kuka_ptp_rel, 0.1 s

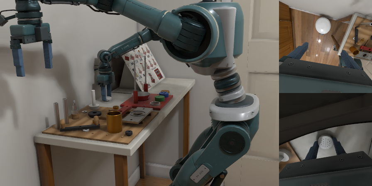R joints 85 25 -110 68 -86 68 -138, 557 -171 20, 0 0 -100, 0 -100 0, 48. L joints 114 -5 94 82 66 91 103, 421 509 301, 0 0 -100, 0 -100 0, 110. Torso joints 353. Base. Camera -170 1225 455, 35 -90 -26, -93 -36 -3

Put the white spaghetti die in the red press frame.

R: PTP_REL {A1 -0.06, A2 -0.05, A3 -0.01, A4 -0.08, A5 -0.02, A6 -0.04, A7 -0.02}
R: GRIP(36.8)
